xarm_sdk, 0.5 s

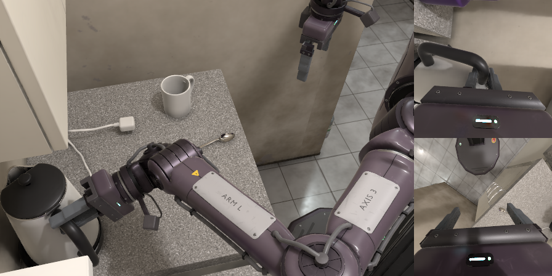R 305 37 267, 0 0 -100, 0 100 0, 110. L 533 609 196, 50 83 -26, 9 25 96, 24. Camera 129 758 865, 34 -53 -78, -85 -53 0
right.set_servo_cartesian([305.5, 36.9, 267.3, -179.9, -0.1, -180.0])
right.set_gripper_position(850)
left.set_servo_cartesian([533.0, 609.3, 195.8, 105.0, 2.8, 149.7])
left.set_gripper_position(186)

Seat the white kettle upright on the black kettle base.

right.set_servo_cartesian([305.7, 37.0, 267.2, -179.8, -0.1, -180.0])
left.set_servo_cartesian([537.9, 613.6, 203.3, 105.1, 3.7, 149.7])
left.set_gripper_position(0)
